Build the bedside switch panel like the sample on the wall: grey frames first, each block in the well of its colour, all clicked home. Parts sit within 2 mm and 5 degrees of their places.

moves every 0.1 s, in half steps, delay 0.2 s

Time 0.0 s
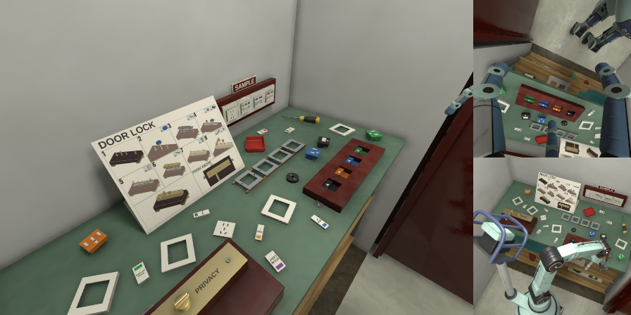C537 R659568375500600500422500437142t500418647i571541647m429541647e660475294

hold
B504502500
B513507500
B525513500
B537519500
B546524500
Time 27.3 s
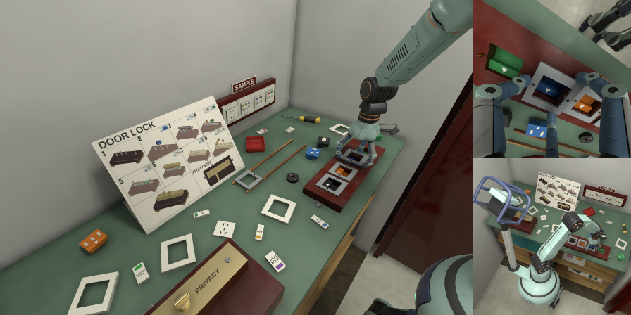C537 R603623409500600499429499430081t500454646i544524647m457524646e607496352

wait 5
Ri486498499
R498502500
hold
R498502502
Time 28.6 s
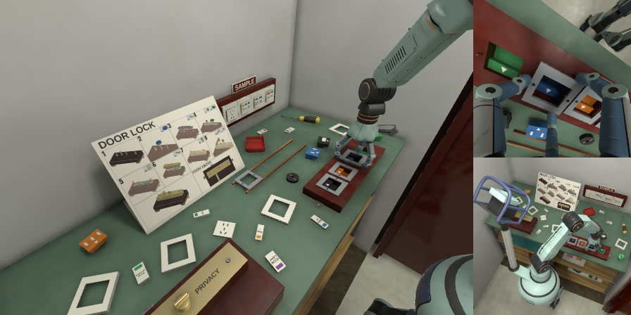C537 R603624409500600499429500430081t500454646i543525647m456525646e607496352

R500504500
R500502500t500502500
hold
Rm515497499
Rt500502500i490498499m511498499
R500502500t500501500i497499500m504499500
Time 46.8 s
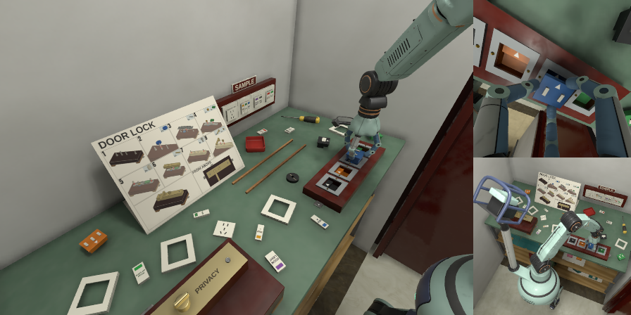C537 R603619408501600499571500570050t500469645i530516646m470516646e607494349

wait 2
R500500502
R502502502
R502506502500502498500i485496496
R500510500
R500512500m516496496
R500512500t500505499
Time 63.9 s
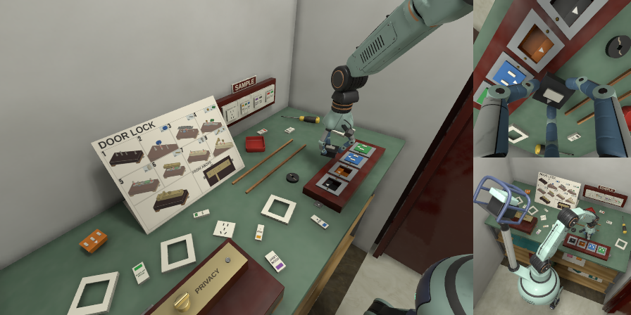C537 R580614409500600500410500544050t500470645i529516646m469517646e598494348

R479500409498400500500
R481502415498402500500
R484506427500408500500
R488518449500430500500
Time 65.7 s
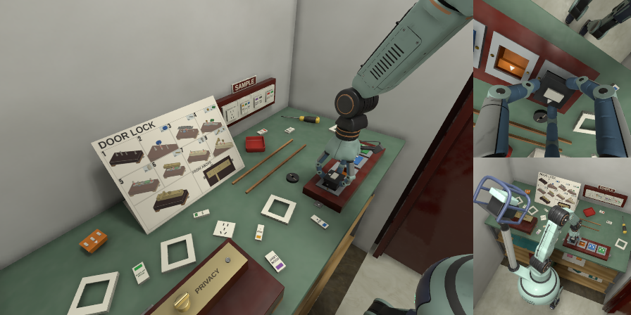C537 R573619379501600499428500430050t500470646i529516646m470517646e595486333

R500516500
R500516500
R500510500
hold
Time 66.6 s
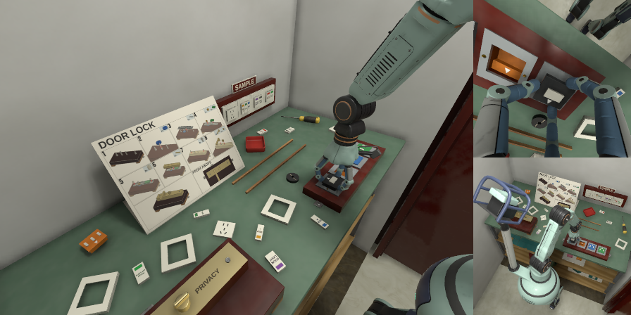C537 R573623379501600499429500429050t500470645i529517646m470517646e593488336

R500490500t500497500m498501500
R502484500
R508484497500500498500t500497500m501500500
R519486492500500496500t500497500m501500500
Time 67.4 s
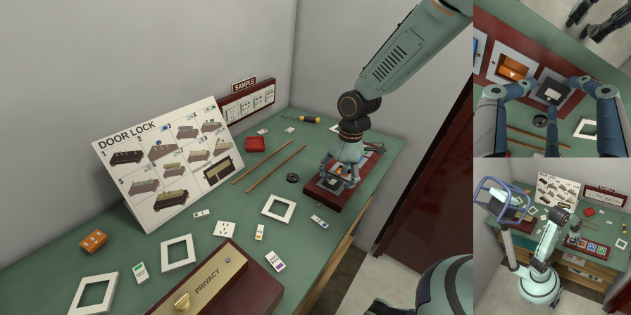C537 R578620377504600499429502429058t500464646i533519646m468519646e596485333

R504526498m500499500
R504528498
R504526498
Rm499499504
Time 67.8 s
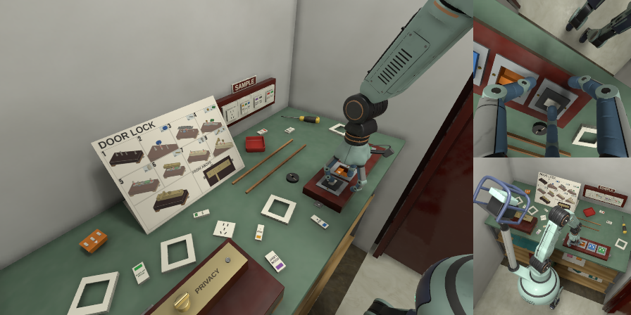C537 R581622376504600499429502429059t500462647i533519646m467519644e596486334

Rm499500505
Rm498500506
R506520496
R506512496m498500507
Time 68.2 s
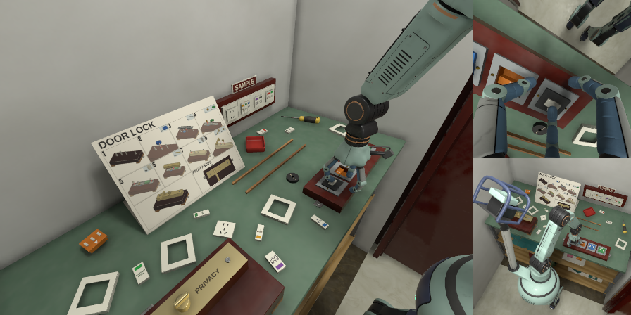C537 R581622376503600500429502429059t500462647i533519646m468519643e596486335

R506500498t500497500i503502500m495501506
R502474498m494502505
R494452498t500497500m495502503
R472452496500498496500m500501499
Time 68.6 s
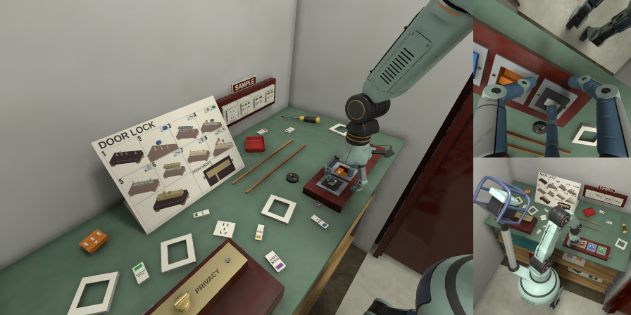C537 R581621376503600499429502429061t500462647i533519646m466519647e597485333

R447468494500496498500m502500497
R415486493500494500500
R389496491500494502500m501500498
R379502489500494502500
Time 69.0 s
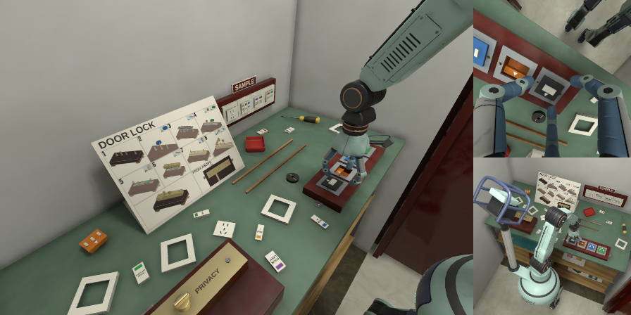C537 R576612375506600499430503428066t500459647i536520646m464521648e597482328

R375502488498492502500
R377500488498492504500
R377500488500494504500
R387502489500494504500
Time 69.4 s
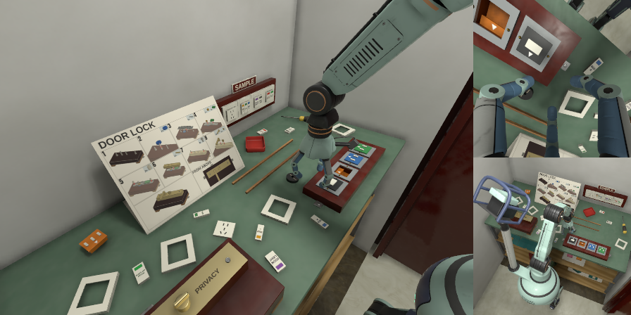C537 R551612373506600499434503425066t500459647i536520646m465521647e586486329

R403502490500494504500
R437500493500494504500
R470500496
R490500499
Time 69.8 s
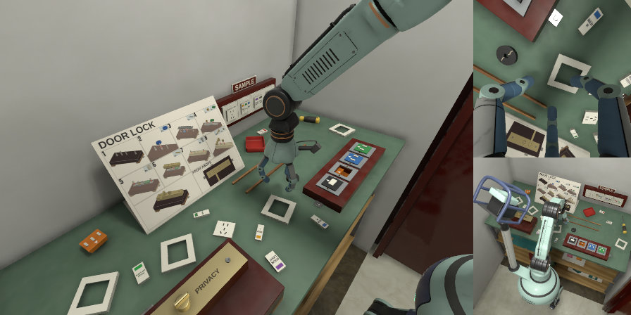C537 R526612370504600500438502422066t500459647i536520646m465521647e575493329

hold
hold
hold
B500501500
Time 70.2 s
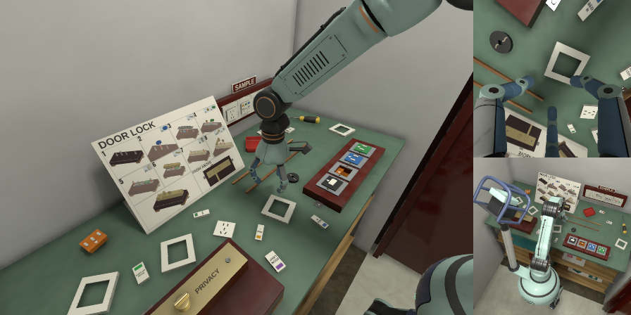C537 R522612370503600500439502421066t500459647i536520646m465521647e573494329

B501504500
R498500500 B502508500
B504512500
B506517500
B507521500
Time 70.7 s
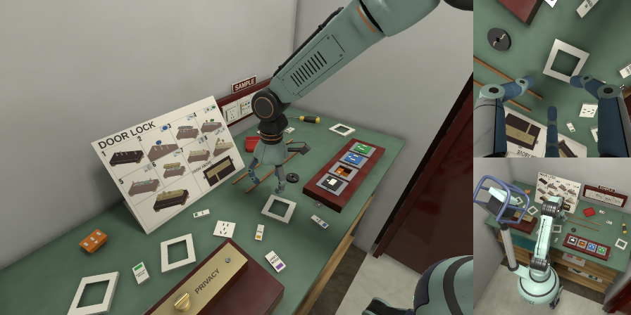C537 R520612369503600500439502421066t500459647i536520646m465521647e571494329

B508524500
B509527499
B510530499
B510533500
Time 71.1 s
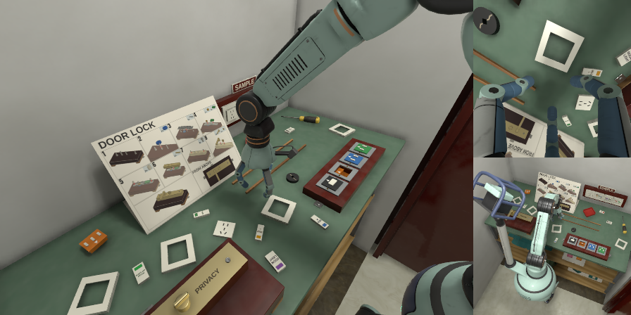C537 R510612365503600500439502421066t500459647i536520646m465521647e563494326

B511535500
B512536500
B512537500
B512537500
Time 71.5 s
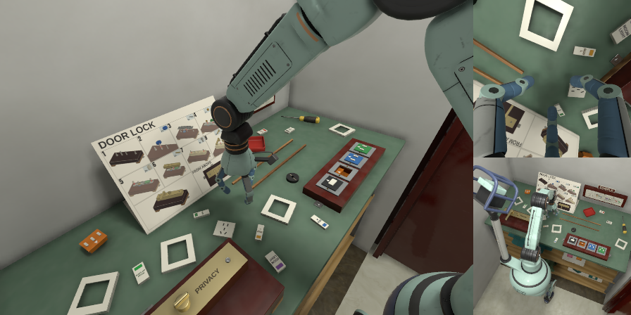C537 R496612360503600500439502421066t500459647i536520646m465521647e549494320

B513537499
B513537499
B512536500
B511535500
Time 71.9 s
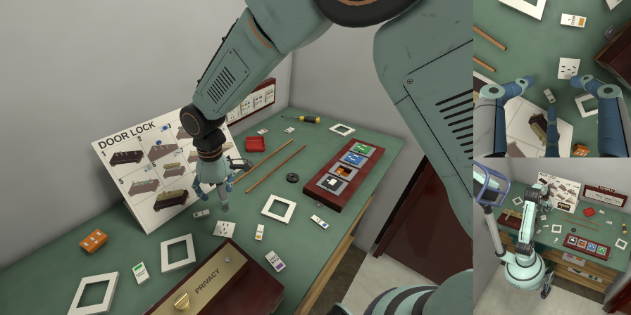C537 R480612354503600500439502421066t500459647i536520646m465521647e533494314

B511533500
B510530499
B509527499
B508524500
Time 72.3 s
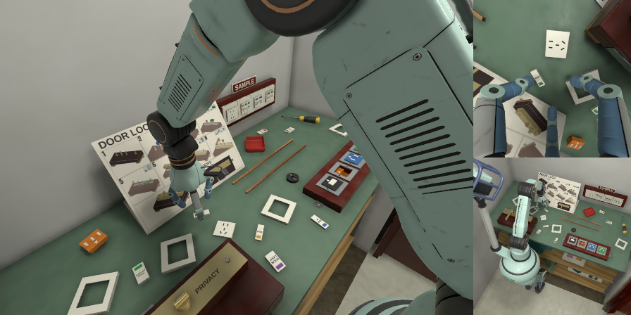C537 R465612348503600500439502421066t500459647i536520646m465521647e518494309

B506521500
B505517500
R502500500 B504513500
B503508500
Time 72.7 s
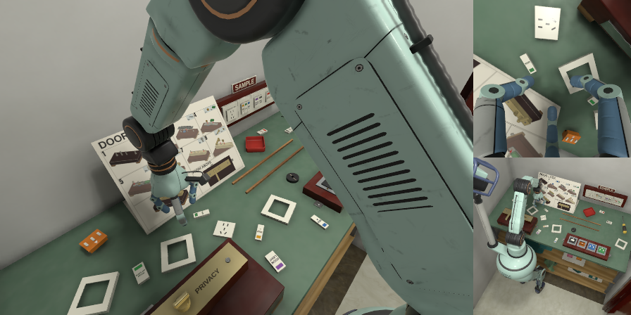C537 R455612345503600500438502421066t500459647i536520646m465521647e507494304

B502504500
hold
hold
hold
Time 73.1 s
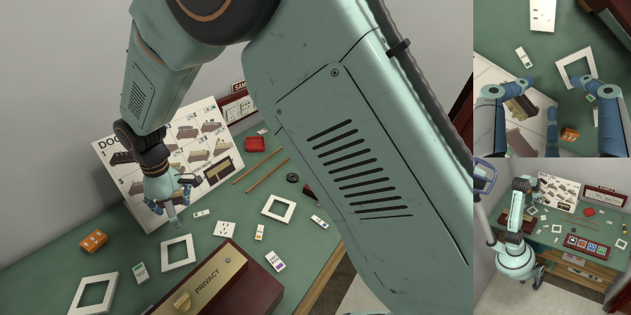C537 R452612344503600500438502421066t500459647i536520646m465521647e503494303

hold
hold
R492502495
R481504487500498500500
R456508471500496500500
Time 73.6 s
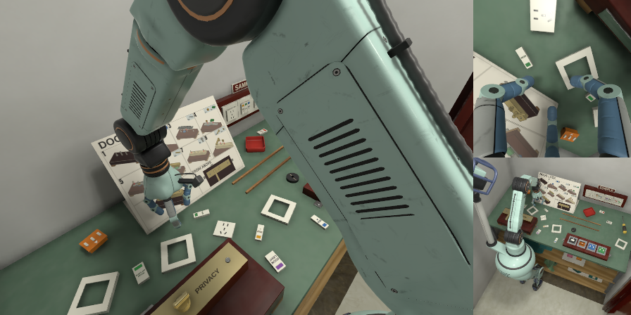C537 R452612344503600500438502421066t500459647i536520646m465521647e503494303

R428510455500494502500
R406516449500494502500
R394518452500494502500
R389518467500494502500
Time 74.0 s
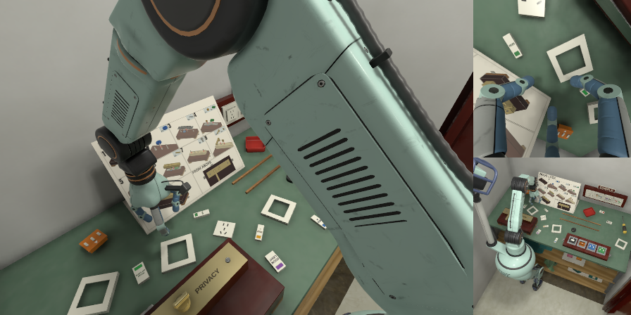C537 R443613338503600500441502420066t500459647i536520646m465521647e498497301

R386518481500494502500
R388518499500494502500
R389518515500492504500
R392518526500492504500
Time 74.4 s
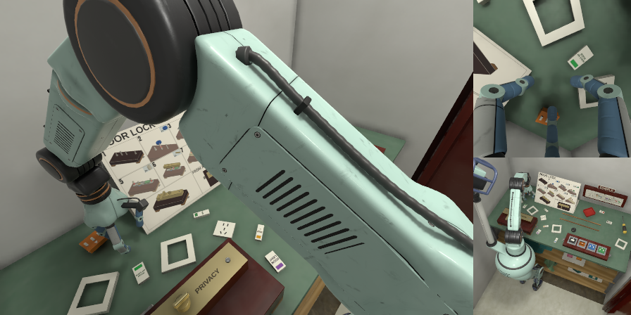C537 R419617330502600500444502417066t500459647i536520646m465521647e484508299

R404518530500494504500
R434518523
R463518515500498502500
R487510507500498502500
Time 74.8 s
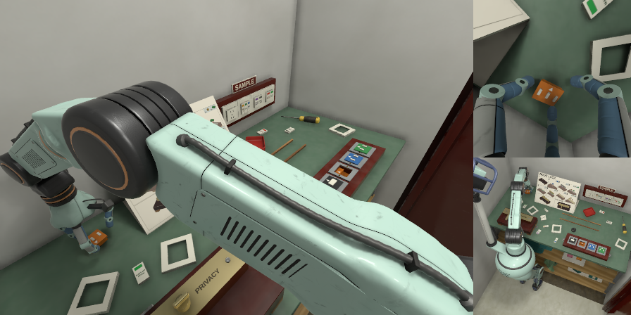C537 R396621334501600500449501414066t500459647i536520646m465521647e471532301

R496502502
hold
hold
hold
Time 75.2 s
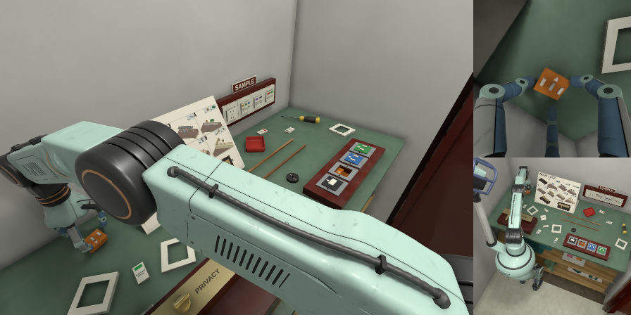C537 R391623336501600500450500414066t500459647i536520646m465521647e468541302

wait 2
R502506502
R504512504500502500500
R504520504
R504526502t500506500i495497500m505497500
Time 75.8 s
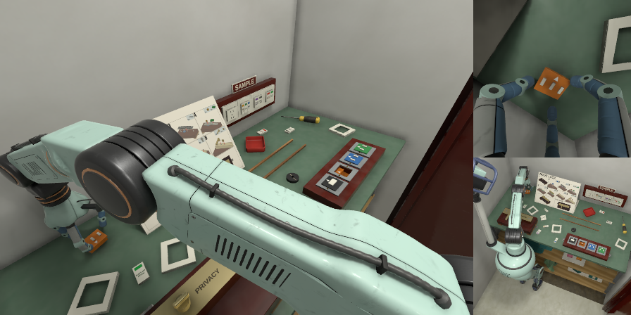C537 R391623336500600500450500414066t500459647i536520646m465521647e468540302

R502522502t500512500i490494500m510494500
R500514500t500512500i490494500m510494500
Rt500504500i496498500m504498500
Rt500501499i495498498m505498498
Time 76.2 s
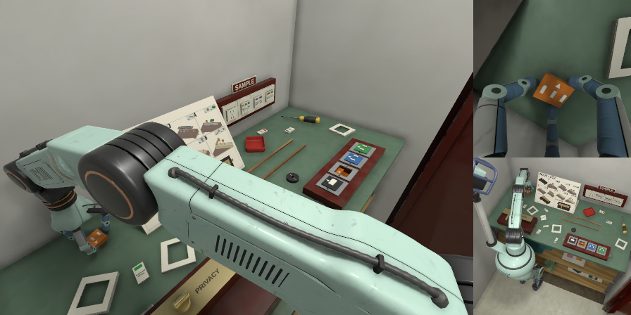C537 R392628337500600500449500414056t500465647i532518646m468518647e468542303

Rt500505497i490495496m510495496
Rt500509496i486493495m514493495
Ri486494496
hold
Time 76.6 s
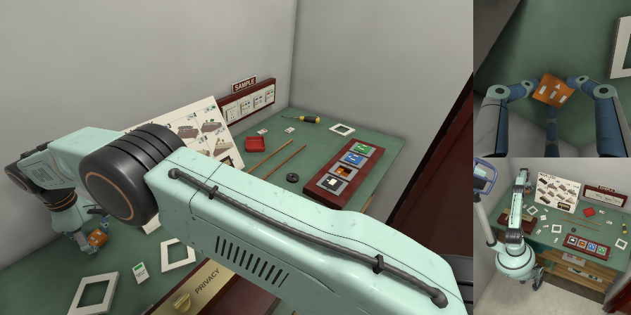C537 R392628337500600500449500414051t500468646i530516646m470516646e468542303

hold
R500492500t500507498
R502476500500502500500m514495496
R506446500500504500500
R516422499500510500500
R542420499500526500500
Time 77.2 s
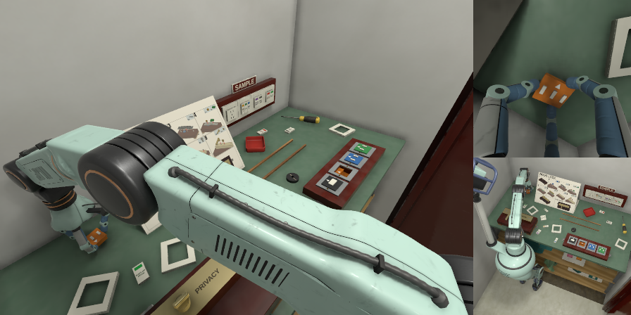C537 R392626337500600500448500414050t500469645i530516646m470516646e468541303

R572434498500540500500
R598460496500546500500
R610484493500550500500
R614496493498552498500
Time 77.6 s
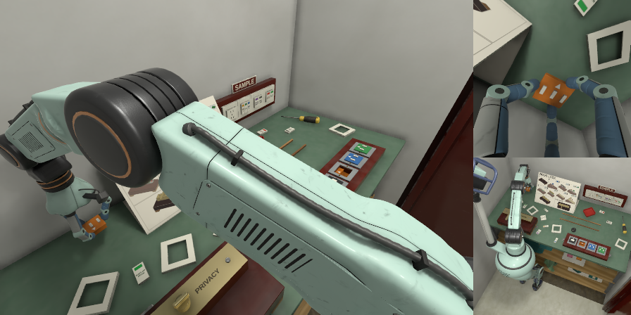C537 R401611337500600500434500425050t500469645i530516646m470516646e476522302

R614500495498550498500i486495496
R612500499498550498500
R614500499500550498500
R612500501500550498500
